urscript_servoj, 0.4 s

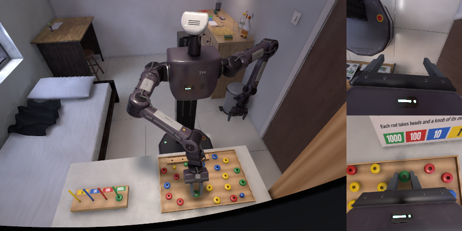R joints 96 20 -113 81 -56 -18 -29, 642 -79 810, 50 0 -87, 0 -100 0, 31. L joints 63 118 -143 130 -13 -27 74, 53 380 643, 0 -1 -100, 0 100 -1, 110. Torso joints 632. Base. Camera 976 -221 1697, -70 8 -71, 12 99 -1
servoj([1.6823, 0.3490, -1.9763, 1.4176, -0.9702, -0.3063, -0.5098]) # right
rq_move(184) # right
servoj([1.0964, 2.0512, -2.5003, 2.2656, -0.2353, -0.4626, 1.2891]) # left
rq_move(0) # left
set_torso([0.632])
set_base([0.000, 0.000, 0.0000])

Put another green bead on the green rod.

servoj([1.8299, 0.5535, -1.9595, 1.5744, -1.0470, -0.2340, -0.5532]) # right
rq_move(255) # right
servoj([1.0981, 2.0484, -2.5028, 2.2632, -0.2341, -0.4623, 1.2901]) # left
